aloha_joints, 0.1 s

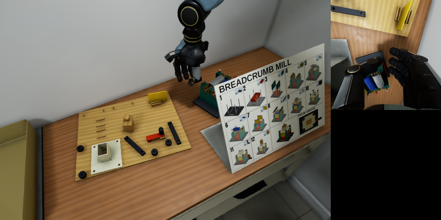R joints 28 46 36 105 -45 37 37, 746 -20 155, 12 -1 -99, 99 -6 12, 16, tips 0 -21 175, 30 18 178, 0 18 178, -30 18 178. Torso joints 625. Base. Camera 220 311 653, 62 -25 -74, -45 -89 -8
[0.492, 0.798, 0.626, 1.832, -0.780, 0.641, 0.651, 0.10, 0.000, -0.021, 0.175, 0.030, 0.018, 0.178, 0.000, 0.018, 0.178, -0.030, 0.018, 0.178, 0.625, 0.000, 0.000, 0.000]

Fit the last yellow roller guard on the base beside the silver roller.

[0.361, 0.848, 0.578, 1.738, -0.772, 0.662, 0.800, 0.10, 0.000, -0.021, 0.175, 0.030, 0.018, 0.179, 0.000, 0.019, 0.177, -0.030, 0.018, 0.178, 0.626, 0.000, 0.000, 0.000]
